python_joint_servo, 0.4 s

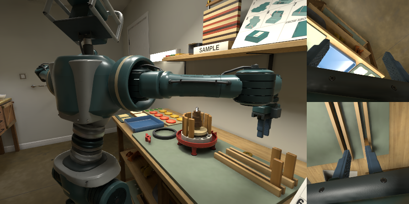R joints 89 82 -91 79 -89 88 -66, 407 -569 194, -1 1 -100, 89 -45 -1, 30. L joints 145 84 -116 125 -69 110 -137, 302 359 353, 0 0 -100, 0 100 0, 110. Torso joints 490. Base. Camera -351 -561 461, 80 56 -20, 57 -82 -2
right.servo_j([1.547, 1.440, -1.583, 1.384, -1.561, 1.542, -1.155])
right.gripper.move(0.030)
left.servo_j([2.538, 1.470, -2.033, 2.174, -1.197, 1.924, -2.389])
left.gripper.move(0.110)
torso.move(0.490)
base.move(0.000, 0.000, 0.000)

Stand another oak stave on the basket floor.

right.servo_j([1.610, 1.406, -1.702, 1.176, -1.530, 1.488, -1.306])
left.servo_j([2.530, 1.470, -2.023, 2.174, -1.197, 1.926, -2.389])
